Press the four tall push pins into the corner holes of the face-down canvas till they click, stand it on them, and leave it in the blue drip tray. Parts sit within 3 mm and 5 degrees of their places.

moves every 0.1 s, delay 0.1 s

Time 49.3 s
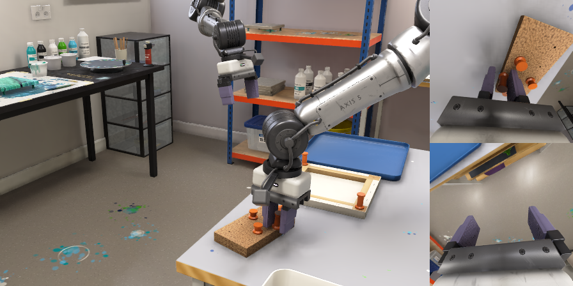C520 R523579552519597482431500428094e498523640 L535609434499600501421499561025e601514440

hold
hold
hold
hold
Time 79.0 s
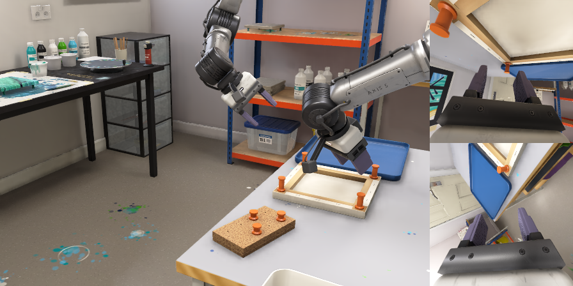C520 R539582530576565500436575484060e511534609 L584596480555581520464501593052e620512444

R515500474502521471500 L477505485498528520500
R513500473500521472500 L476505485500528520500
R512500474497521473500 L476507485501527520500
R511500475496521475500 L477509487503527520500
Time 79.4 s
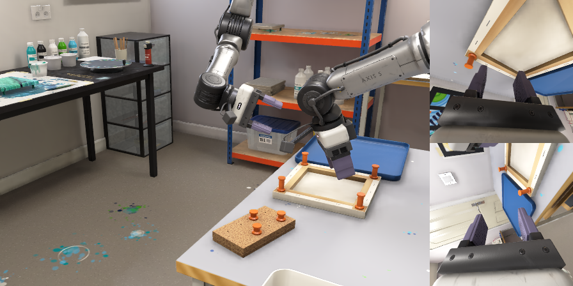C520 R545582519593530477470595502060e522537603 L574598474533594499503500600052e618509440

R509500480496516481500 L477512487505526519500
R506501486497510488500 L478515489506524517500
R502500492498505495500 L483516491505517512500
L490516495503509506500
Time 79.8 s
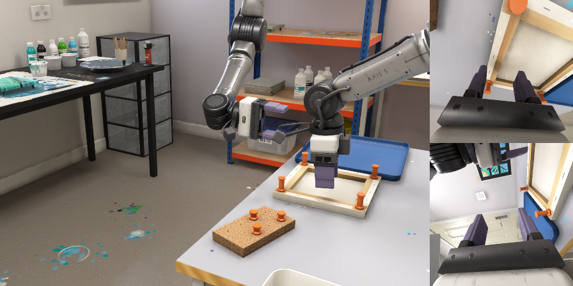C520 R548582511590503456497600501060e531537596 L566602469509600497536500593052e617506437

R500500500 L496510499
R499501501500500500500 L498504500
L500500500500500500500
hold
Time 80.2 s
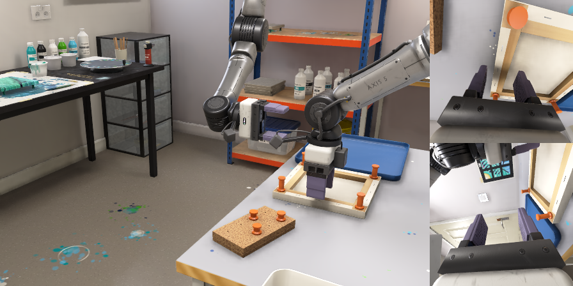C520 R548582510589500453500600500060e531537596 L562607467500600500547500588052e616507438

L501501500
L500504500
L500507500
L500511500
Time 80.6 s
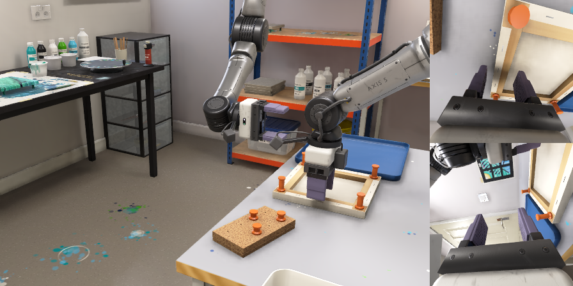C520 R548582510588500453500600500060e531537596 L562608467500600500547500588052e616508438

L501514500
L501514499
L501510500
L500505500
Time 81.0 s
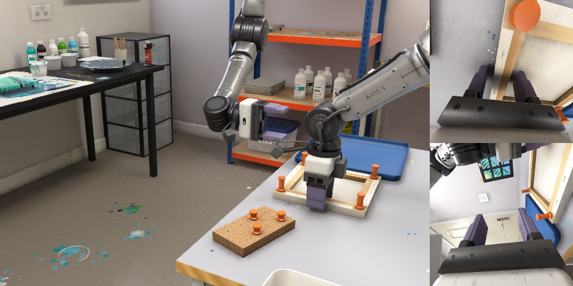C520 R548582510589500453500600500060e531537596 L562613467500600500547500588052e615510440

hold
hold
L500500500500500500473
hold
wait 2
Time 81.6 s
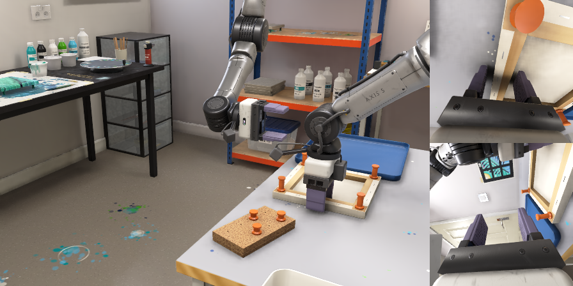C520 R548582510589500453500600500060e531537596 L562614467500600500547500588052e614511441

hold
hold
hold
hold
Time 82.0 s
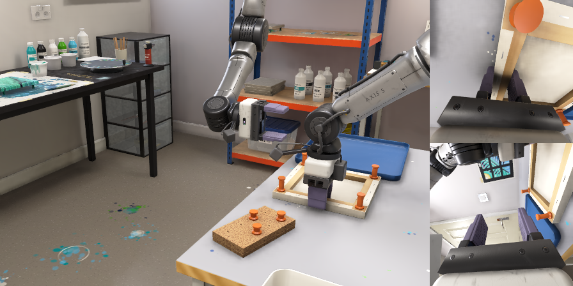C520 R548582510589500453500600500060e531537596 L562614467500600500547500588027e614511441

L500498500
L500491500500500500496
L501481501
L503464504
L504450509
